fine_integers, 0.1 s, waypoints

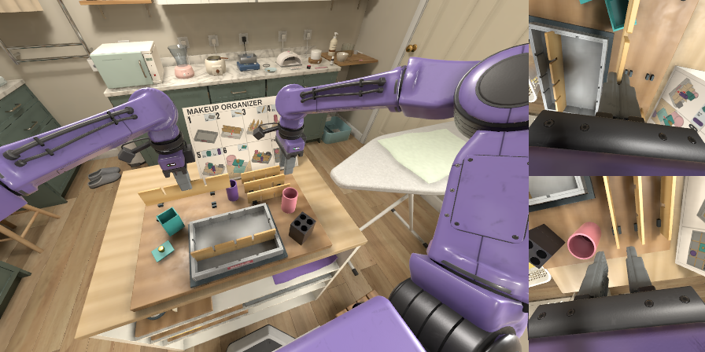R 519 -263 167, 0 1 -100, 100 -7 0, 28. L 533 40 193, -5 0 -100, 100 -8 -5, 4. Base. Camera 125 -30 586, 65 -26 -71, -37 -93 0
51874,-26274,16684,-22968,-21326,-48,2818,53285,3976,19269,-22835,-21056,521,418,0,0,0

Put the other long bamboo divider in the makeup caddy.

51911,-26177,16599,-22925,-21377,-33,2818,46079,-2860,14833,-22376,-20632,1388,0,60,-1,3
